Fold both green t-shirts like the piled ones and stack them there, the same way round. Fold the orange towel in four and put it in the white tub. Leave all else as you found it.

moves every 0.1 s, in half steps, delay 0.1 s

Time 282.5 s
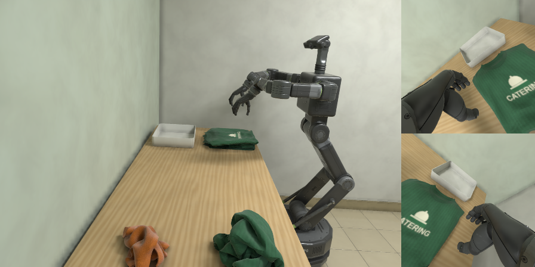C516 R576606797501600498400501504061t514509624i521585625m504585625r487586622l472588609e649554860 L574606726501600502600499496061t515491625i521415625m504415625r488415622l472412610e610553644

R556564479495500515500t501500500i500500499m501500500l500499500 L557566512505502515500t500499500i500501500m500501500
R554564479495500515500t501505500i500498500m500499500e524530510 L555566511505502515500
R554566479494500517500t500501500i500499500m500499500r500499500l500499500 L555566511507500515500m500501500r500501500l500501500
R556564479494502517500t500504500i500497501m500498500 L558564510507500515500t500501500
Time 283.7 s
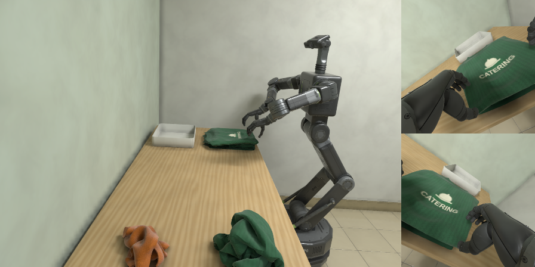C516 R599643788479597491402479505058t515511624i521583626m504583625r487584622l472586609e657574862 L598642732480597512598521495058t515490625i521416625m504416625r488416622l472415610e611580651

R503524499 L503524497
R500518500 L501520496
R501518498 L501518498e500506506
R501518498e493504495 L501518498
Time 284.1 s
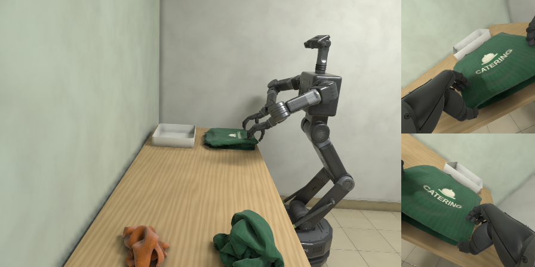C516 R600649788479597491402479505058t515511624i521583626m504583625r487584622l472586609e657577861 L599648732480597512598521495058t515490625i521416625m504416625r488416622l472415610e612584652

R501518498 L501516498
L501512498
L501504498
R501498498
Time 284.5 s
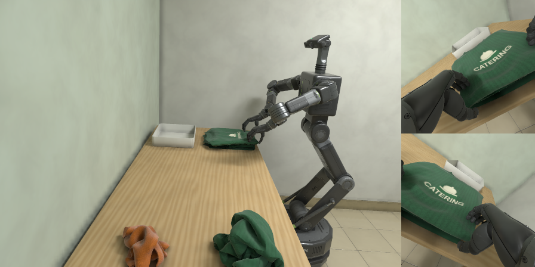C516 R600652788479597491402479505058t515511624i521583626m504583625r487584622l472586609e656578860 L599652732480597512598521495058t515490625i521416625m504416625r488416622l472415610e612586652

Rt500503500i500498500m500497500r500497500l500497500 Lt500498500i500503500m500503500r500503500l500501500
Rt500504500m500499500r500494500l500494500 Lt500496500i500502500m500501500r500506500l500505500
Rt500512499i500494499m500497499 Lt501487499i500507500m500503500
Rt500502500i500499500m500499500r500498500l500498500 Lt500499500i500501500m500501500r500502500l500502499
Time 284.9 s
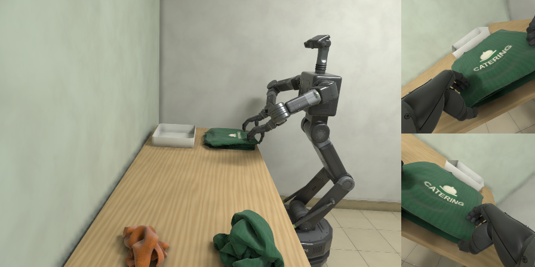C516 R600652788479597491402479505053t515513624i521582626m504582625r487580622l472582609e656579860 L599652732480597512598521495054t515487625i521418625m504418625r488420622l472418610e612586653

Rt500510499i500494500m500495500r500496500l500496500 Lt500492499i500506499m500505499r500505500l500504499
Rt501519496i500489499m500492499r500495500l500495500 Lt500502500i500501500m500502500r500501500l500500499
Rt501522495i500487498m500491498 Lt500498500m500501500r500504500l500504500
Rt501513497m500493499r500494500l500494500 Lt500494499i500503500m500501500r500504500l500503500
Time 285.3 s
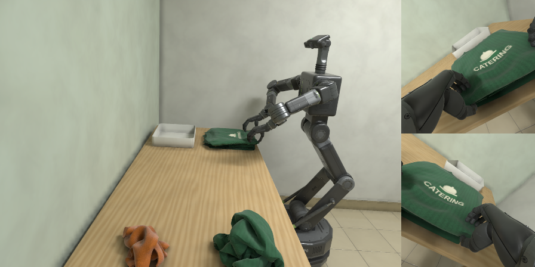C516 R600652788479597491402479505030t516529623i521572625m504576625r487575622l472577609e656579860 L599652732480597512598521495044t515481624i521423625m504421625r488423622l472421609e612586652

Rt500502500i500496500m500495500r500494500l500494500 Lt501488498i500506499m500503499
Rt499495502i500501501m500498501r500496500l500497500 Lt501481496i500511499m500506499l500502500
Rt499488503i500505501m500502501r500502500l500502500 Lt501483496i500510499m500507499r500502500l500503500
Rt499485503i500507501m500504501r500505500l501506500 Lt500491498i500506499r500503500l500504500
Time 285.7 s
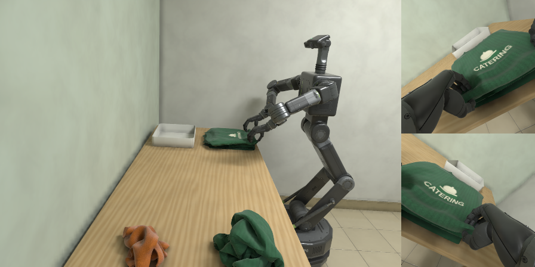C516 R600652788479597491402479505020t516534622i521567625m504570624r487570622l472571609e656579860 L599652732480597512598521495025t516468622i521430624m504425624r488427622l472424609e612586652

Rt499487502i500506501m500504501 Lt500500501i500502500m500504500r500505500l500506500
Rt500492501 Lt499505502r500506500l500505500
Ri500502500l500501500 Lt499506503i500499501l500504500
Lt500505502r500503500l500503500
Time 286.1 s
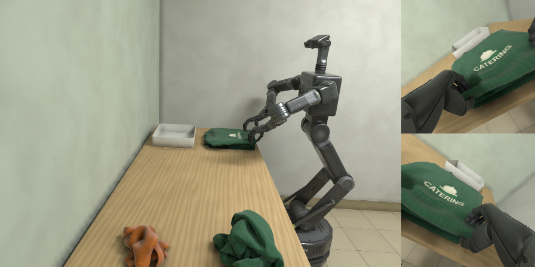C516 R600652788479597491402479505039t515520624i521574626m504574625r487575622l473577609e656579860 L599652732480597512598521495019t516465622i521434624m504429624r488432622l472431609e612586652

Rt500503500i500498500m500498500r500498500l500497500 Lt500504502m500500501
Rt500506500i500497500r500494500l500493500 Lt500504501i500499501r500499500l500499500
Rt500502500i500498500r500498500l500498500 Lt500506501i500497501m500499501r500496500l500496500
Rt500504499i500497499m500498499r500496500l500496500 Lt500508500i500496500r500494500l500494500
Rt500499500i500499500m500499500r500502500l500502500 Lm500499500l500495500
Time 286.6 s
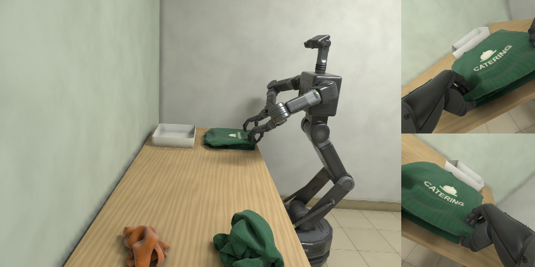C516 R600652788479597491402479505034t515523624i521572625m504572625r487571622l473572609e656579860 L599652732480597512598521495026t515472624i521432626m504429625r488433622l472431609e612586652

hold
Rt500500501i500499500m500498500r500499500l500499500 Lt500499500i500502500m500502500r500502500l500501500
Rt500505500i500498500r500495500l500495500 Lt500493500r500506500l500506500
Rt501516496i500492498m500495498r500494500 Lt500498500i500501500r500502500l500502500
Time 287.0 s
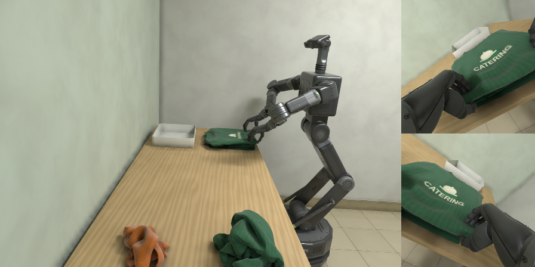C516 R600652788479597491402479505033t515523624i521571625m504571625r487572622l473573609e656579860 L599652732480597512598521495034t515478624i521429625m504429625r488429622l472427609e612586652

Rt502525492i500487497m500493498r500495500l500495500 Lt500495499i500502499m500502499r500504500l500504500
Rt502523492i499487497m500492498r500496500 Lt501488497i500507499m500505499r500504500l501504500
Rt502516494i499490498m500494499l500497500 Lt502478493i500512497m500507498
Rt502514494i499489497m500494499r500497500l500497500 Lt503471488i499516495m500509497
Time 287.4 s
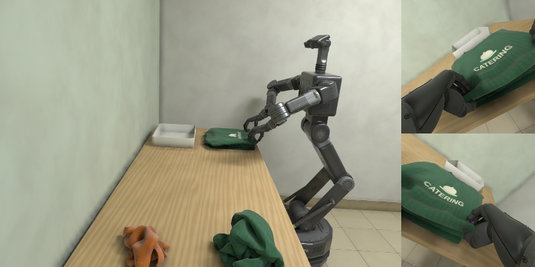C516 R600652788479597491402479505007t516542620i521562624m504565624r487565622l472567609e656579860 L599652732480597512598521495024t515471623i521433624m504432625r488434622l472432609e612586652

Rt502517493i500487496m500493499r500497500l500497500 Lt503473488i499516495m500510497r500503500l500503500
Rt503520491i500485495m500492498r500496500l500496500 Lt503479490
Rt503522489i500483494m500491497r500496499 Lt503479490i500516495m501508498r500503500l500503500
Rt503523488i499482494m500491497r500496499l500497500 Lt503478489i500518494m501510497r500504500l500504500
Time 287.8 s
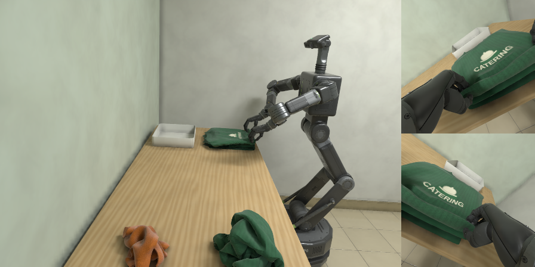C516 R599652788479597491402479505004t516543620i521562624m504563624r487562622l472564609e656578860 L599652732480597512598521495004t516456620i520438624m504437624r488438622l473436609e612586652

Rt503524488i499481493m501490497r500496499l500497500 Lt503477488i500519493
Rt503524487i499480493 Lt503476487m500511496r500504499l500503500
Rm501490496r501497500l500498500 Li498520493m500511496l500502500
Rt503525486i499479492m500489496r501497500l500498500 Lr500503499l500502500
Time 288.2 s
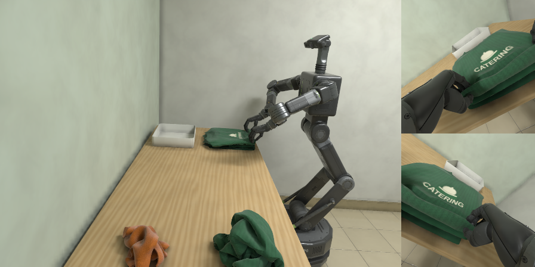C516 R600652788479597491402479505003t517544621i521562625m504561625r487559622l472560609e656578860 L599652732480597512598521495003t517457620i522438625m504438625r488441622l473440609e612586652

Rt503526486i499479492 Lt503475486i498520492
Rr500497499 Lt503474486i499521492m501511496r500503500l500502500
Ri499478492m501489496r500497499l500499500
Rt503527485 Lr500503500
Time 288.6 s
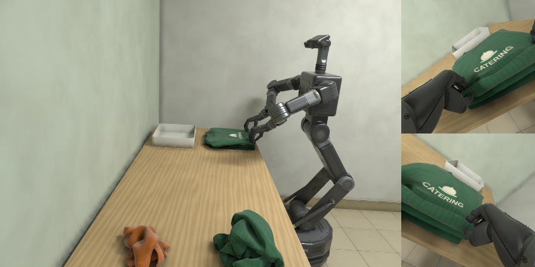C516 R600652788479597491402479505003t517543621i522562625m504561625r487558622l472558609e656578860 L599652732480597512598521495003t516457621i520439625m504440625r488443622l472442609e612586652

Ri498478491r500497499l500499500 Lt504473485i501522491m500512495l500501500
Rt503528485i499478491m500488495r500497500l500499500
Lr500502499
Ri498477491 Ll500501500
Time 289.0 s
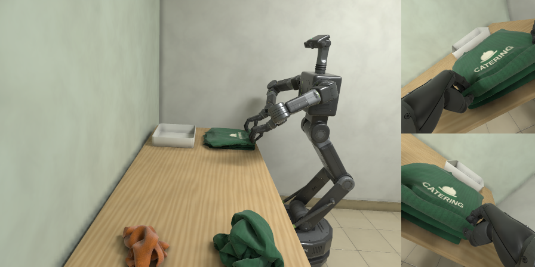C516 R599652788478597491402479505003t517543621i522561626m504560625r487557622l472557609e656578860 L599652732480597512598521495002t518457621i523439625m504440625r487444622l472443609e612586652

Rt503529484r500497499l501499500 Lt502472485
hold
Rr500497499 Lr500502500
Rm501488495l500499500
Li496522491r500503499
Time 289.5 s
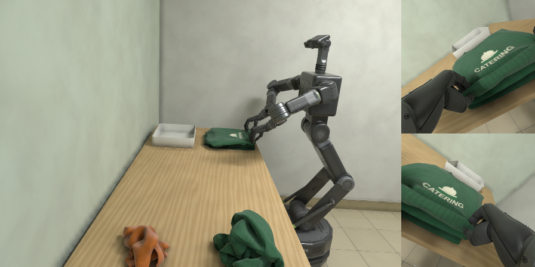C516 R600652788479597491402479505002t516543621i515561626m504559625r487555622l473556609e656578860 L599652732480597512598521495002t518457621i524439625m504440625r487444622l472444609e612586652

Lm500512495
hold
Ri504476491 Li500523491
Ll500501500
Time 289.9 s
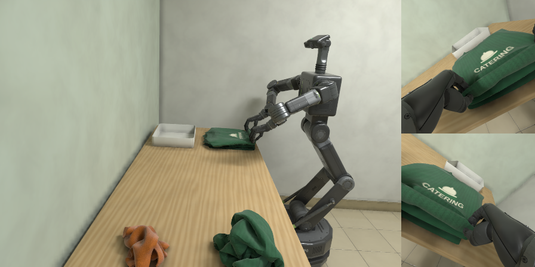C516 R600652788478597491402479505002t516543622i516561626m504559625r487555622l473555609e656578860 L599652732480597512598521495002t516457621i518439625m503441625r487445622l472444609e612586653

Rr501498499
Rt504530484r501497499l500499500 Lt504472485m502512495
Rm500488495
Rt504530483i503476490 Li504523491
Rt504530483 Lt504471484r501502500
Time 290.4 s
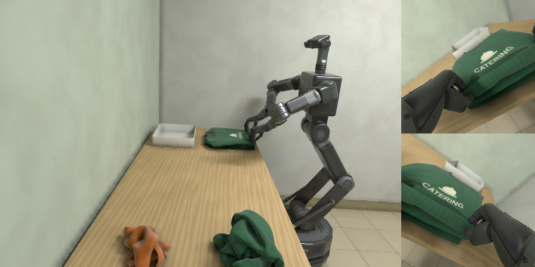C516 R600652788478597491402479505002t516543622i517561626m504559626r487554622l472554609e656578860 L599652732480597512598521495002t516456621i515439625m504441626r487445622l472445609e612586653

hold
Rt501532482i491478490m501486494r500497499l500499500 L501500498i504524491
Ri489480491 Ll500501500
Lr500502499
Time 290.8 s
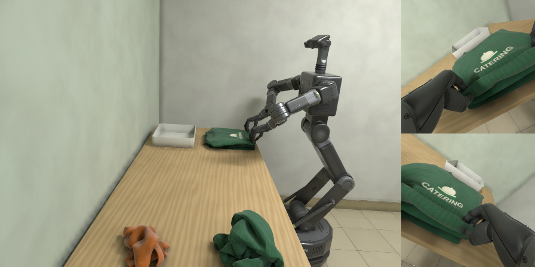C516 R600652788479597491402479505002t519541623i530558626m504560626r487554622l472554609e656578860 L599652732480597512598521495002t516456622i515439626m504441626r488446622l472445609e612586653

Ri492478491 Li504524490m500513494
Ri502476490
hold
Ri504476490 Lt502470483r500502500
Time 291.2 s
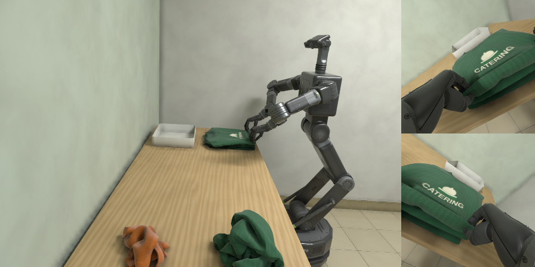C516 R600652788479597491402479505001t515543622i515560626m504558626r487552622l472553609e656578860 L599652732480597512598521495002t519457622i522439626m503441626r487446622l472446609e612586653

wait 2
Rr500498500
Lr500502499
Rt502532482
hold
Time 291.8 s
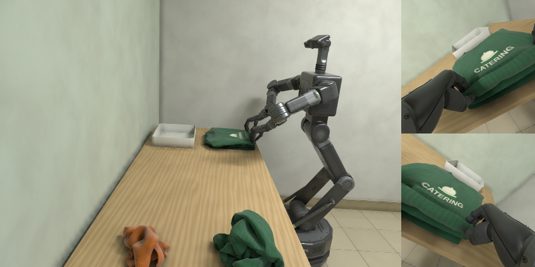C516 R600652788479597491402479505002t518543623i522560626m504558626r487552622l472553609e656578860 L599652732480597512598521495001t519457622i523439626m503442626r487447622l472446609e612586653

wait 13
R499492497 L496492499
R496484499 L490482499
R494478500 L488478498
R494476500 L488478498l500501500
R492476497 L488478498
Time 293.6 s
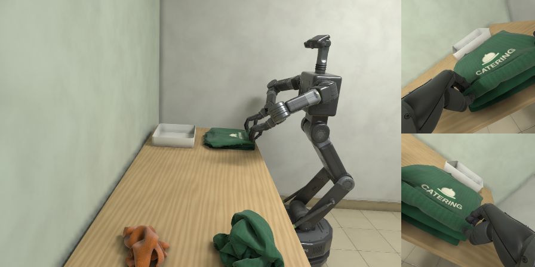C516 R599650788479597491402479505001t518543622i522560626m504558626r487552622l472553609e656577861 L597649732480597512598521495001t519457622i523439626m503442625r487447622l472446609e612584652

R490476499 L486474497
R479466499499500502500 L475466498499500502500e491472497
R464456500499500504500 L462458499501500504500e491466497
R458452500501500504500 L455454501501500504500e491464495
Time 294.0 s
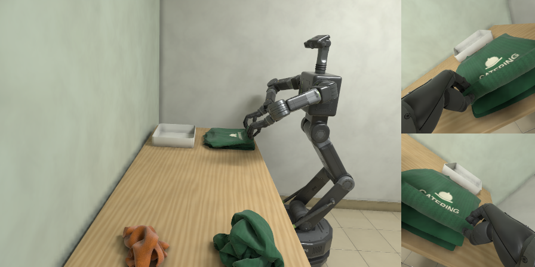C516 R596644788478597491402479505001t518543623i522560626m504558626r487552622l472553609e656575861 L593644732480597511598521495001t519457622i523439626m503442625r487447622l472447609e611580651

R455452501501500504500 L456452499501500504500e494464494
R456452499501500504500 L458454500501500504500
R456450499501500504500 L458452500501500504500
R458452500501500504500e484476497 L458452500501500504500
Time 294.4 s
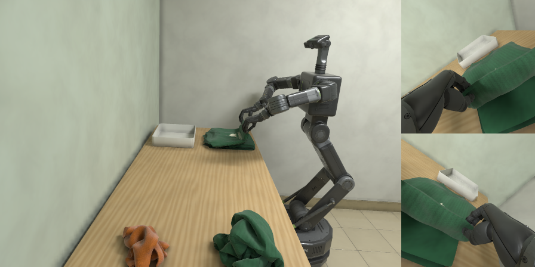C516 R586635789476597491403476505001t518543623i522560626m504558626r487552622l472553609e653571861 L584635732477597512597524495001t519457622i523439626m503442625r487447622l472447609e609573649

R458452500500500506500e486476497 L458452500500500506500
R458452500 L456452499500500506500
R458452500501500504500i497475489 L458452500501500504500
R457452502501500504500l500499500 L458452500501500504500
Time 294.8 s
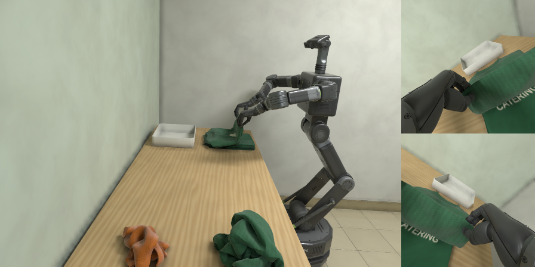C516 R577625789472596491404473505001t518543623i522560626m504558626r487552622l472553609e650566860 L574625733473596512596527495001t519457622i523439626m503442625r487447622l472447609e608566649

R458452500501500504500 L458452500501500504500e497470503
R458450500500500506500 L458452500501500504500e497466503
R460452501m501487494 L457452502501500504500
R460450501501500504500 L458450500500500506500
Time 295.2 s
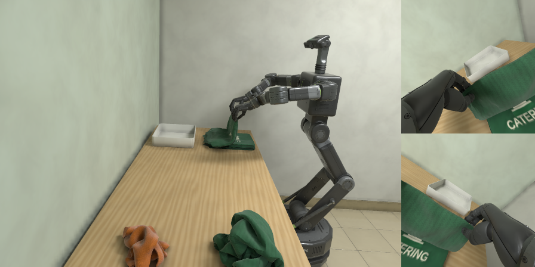C516 R568617789470595491405470504001t519542623i525560626m504558626r487552622l472552609e647563859 L566616733471595512595530495001t519457622i523439626m503442625r487447622l472447609e608560648

R458450500501500504500 L458452500500500506500
R458452500501500504500 L458450500502500505500
R458450500500500506500e481474489 L460452501502500505500e501474503
R465446498500500506500e483474488 L465446498500500506500
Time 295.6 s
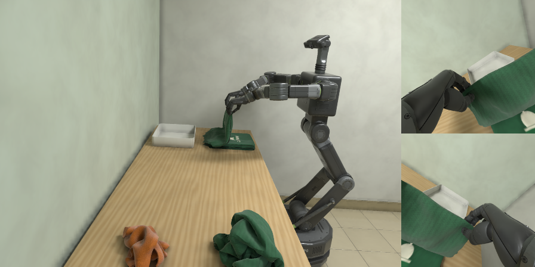C516 R558606790467594491406467504001t520542623i525559626m505558626r487551622l472552609e644559857 L555605734468594512594533496001t519457622i523439626m503442625r487447622l472447609e608556649

R470440500501500504500 L471442498
R474438502501502504500 L473436499501500504500
R475440500500500506500 L475440500500500506500
R475438498500500506500 L475438500502500507500
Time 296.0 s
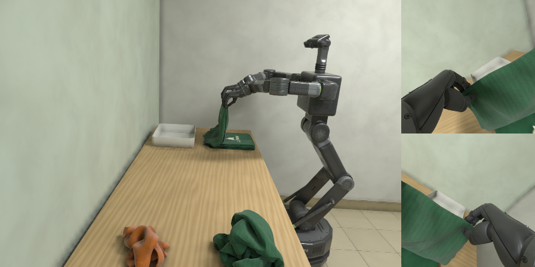C516 R550594791464593491407464505001t520542623i525559626m505558626r487551622l472552609e641554855 L548594734465593512593536496001t519457622i523439626m503442625r487447622l472447609e608549650

R473436499500500506500 L474438502
R473438499501500504500 L475440500501500504500
R477438498501500504500e491470488 L477438498500500506500e502472507
R494438498 L493438495e506468502
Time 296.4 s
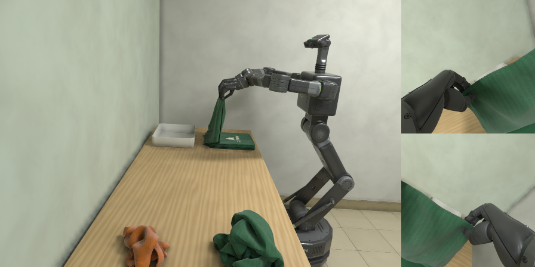C516 R544582791460591491408460504001t520542623i525559626m505559627r487551622l472552609e639550853 L541581734462592512592539496001t519457622i523439626m503442625r487447622l472447609e608544651

R513434494 L511434493e510462497
R524432493 L522432493
R524434493 L524434492
R522434493 L524436493
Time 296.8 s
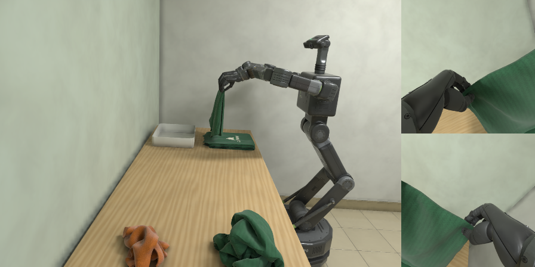C516 R545569790459591491409459505001t519543623i525559626m505559627r487551622l472552609e639544853 L542568734460591512591541496001t519457622i523439626m503442625r487447622l472447609e610537651

R522438491 L522438493
R534458488501500498500 L531458490501500498500
R544482484501500496500 L544482484499500496500e514484479
R549494481499500496500 L551496482499500496500e514486477
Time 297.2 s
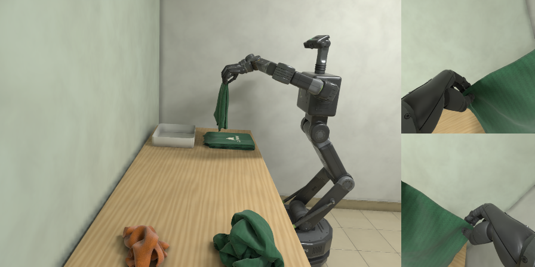C516 R550557789459591491409460504001t519543623i525559626m505559627r487551622l472552609e641539853 L547557732460591513591540496001t519457622i523439626m503442625r487447622l472447609e612532649

R551494482499500496500 L552496480499500496500
R551496482499500496500 L551496482499500496500
R551496482500500494500e509488503 L549494481499500496500
R551496482e511486504 L548496483499500496500
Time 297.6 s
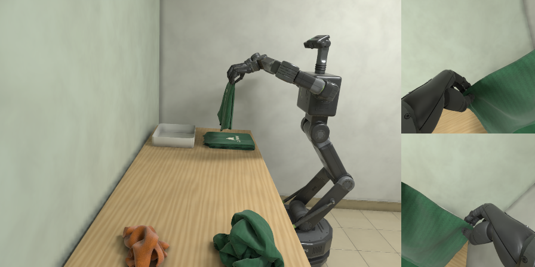C516 R560557785462592491407462505001t519542623i525559626m505559627r487551622l472552609e643538854 L557556729463592512593537496001t519457622i523439626m503442625r487447622l472447609e615529644

R548494483499500496500 L550496484500500494500
R548496483500500494500 L551496482
R548494483500500494500 L549494481499500496500
R551496482 L551496482500500494500
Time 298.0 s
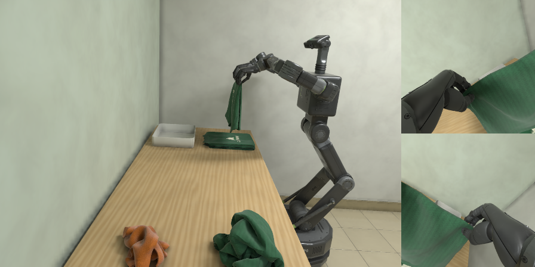C516 R570556782466593491406466505001t519542623i525559626m505559627r487551622l472552609e645536855 L567556725466593512594534496001t519457622i523439626m503442625r487447622l472447609e617528640

R548496483499500496500 L546496482e515488486
R531496490 L531496490
hold
hold
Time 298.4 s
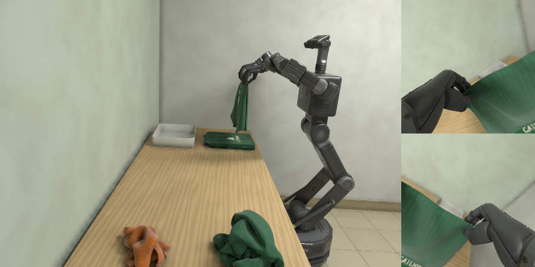C516 R579556779468594491405469505001t519542623i525559626m505559627r487551622l472552609e646534855 L576556722469594512595532496001t519457622i523439626m503442625r487447622l472447609e620527636

hold
R501498498
hold
hold
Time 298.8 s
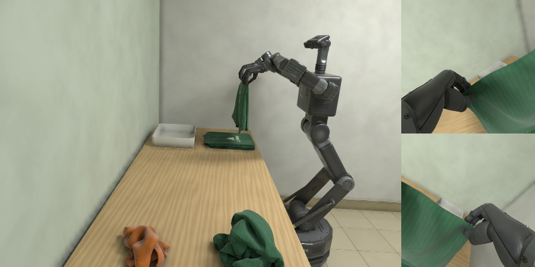C516 R579556779469595491405469505001t519542623i525559626m505559627r487551622l472552609e646534855 L576556722469594512595531496001t519457622i523439626m503442625r487447622l472447609e620526636

R505496498 L504496499
R505496498
hold
hold
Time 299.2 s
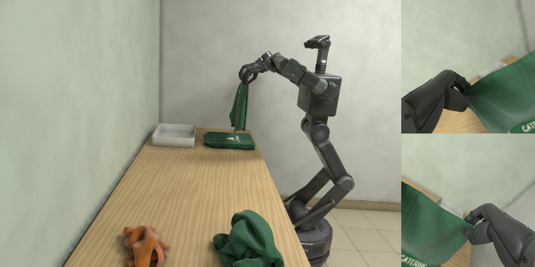C516 R579556779469595491405469505001t519542623i525559626m505559627r487551622l472552609e646534855 L576555723469594512595531496001t519457622i523439626m503442625r487447622l472447609e620526637

hold
B500501500
B500505500
L503498497 B500511500
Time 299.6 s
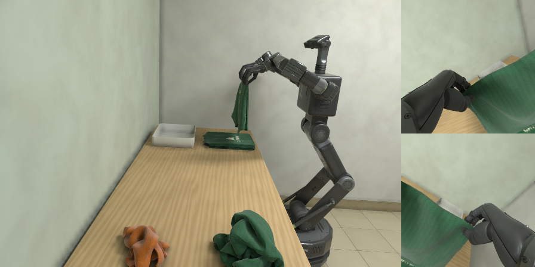C516 R579556779469595491405469505001t519542623i525559626m505559627r487551622l472552609e646534855 L576555723469594512595531496001t519457622i523439626m503442625r487447622l472447609e620526636

R503496492 L503498492501500498500 B500518500
B501525500
B501531500
B501537500
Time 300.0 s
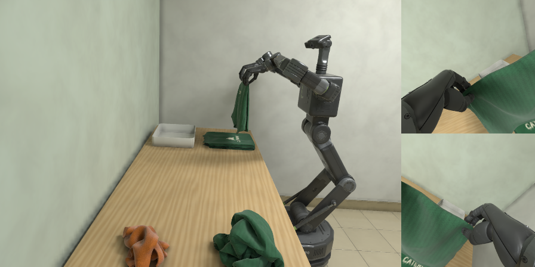C516 R579556772469594491405469505001t519542623i525559626m505559627r487551622l472552609e645534847 L576555716470595512595531496001t519457622i523439626m503442625r487447622l472447609e620527629

B500541500
L504498501 B500546500
B501550500
B501554500
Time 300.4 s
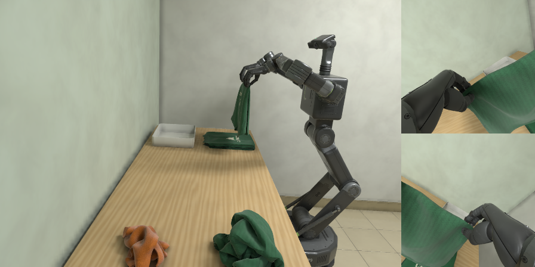C516 R578556754469595491405469505001t519542623i525559626m505559627r487551622l472552609e644534829 L575556697470595512595531496001t519457622i523439626m503442625r487447622l472447609e619527611

B501559500
B501562500
B502564500
B502565500
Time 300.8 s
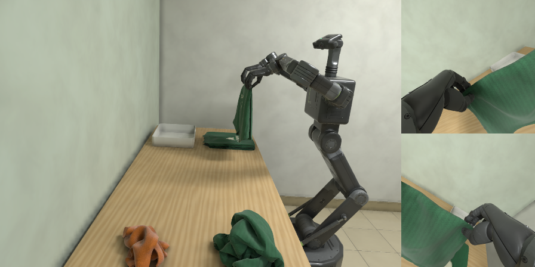C516 R576556728469594491405469505001t519542623i525559626m505559627r487551622l472552609e643534804 L573556672470595512595531496001t519457622i523439626m503442625r487447622l472447609e617526586

B501567500
B501567500
B501567500
B501567500
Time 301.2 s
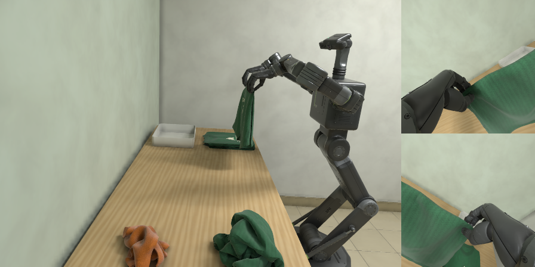C516 R574556699469595491405469505001t519542623i525559626m505559627r487551622l472552609e641534775 L571556643470595512595531496001t519457622i523439626m503442625r487447622l472447609e615526557

B501565499
B501563500
B501561500
B501558500
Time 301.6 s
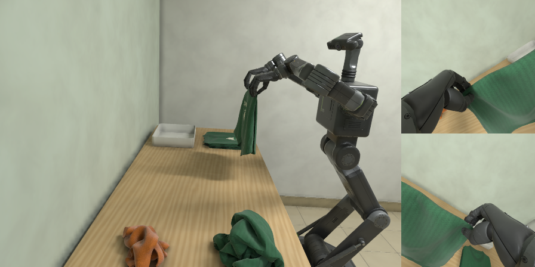C516 R573556670469595491405469505001t519542623i525559626m505559627r487551622l472552609e639534747 L570556614470595512595531496001t519457622i523439626m503442625r487447622l472447609e613526528

B501555500
B501550500
B501546500
B501540500
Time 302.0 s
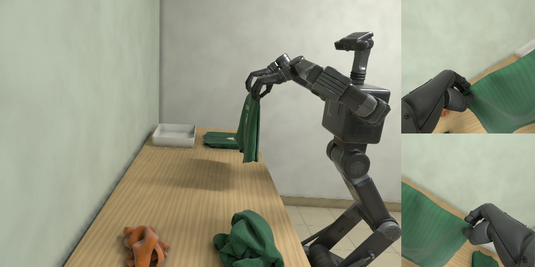C516 R571556646469595491405469505001t519542623i525559626m505559627r487551622l472552609e638534722 L568556589470595512595531496001t519457622i523439626m503442625r487447622l472447609e612526504

B501535500
B501529500
B500524500
B500517500
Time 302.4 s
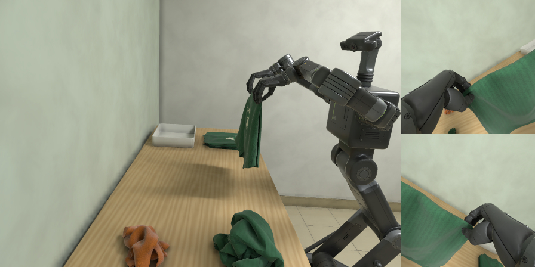C516 R570556630469595491405469505001t519542623i525559626m505559627r487551622l472552609e637534706 L567556573470595512595531496001t519457622i523439626m503442625r487447622l472447609e611526488

B500511500
hold
hold
hold
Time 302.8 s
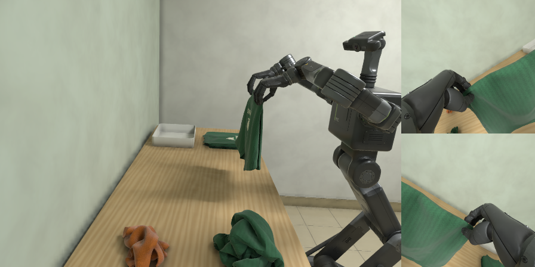C516 R570556624469595491405469505001t519542623i525559626m505559627r487551622l472552609e637534701 L567556568470595512595531496001t519457622i523439626m503442625r487447622l472447609e611526483

hold
hold
hold
hold
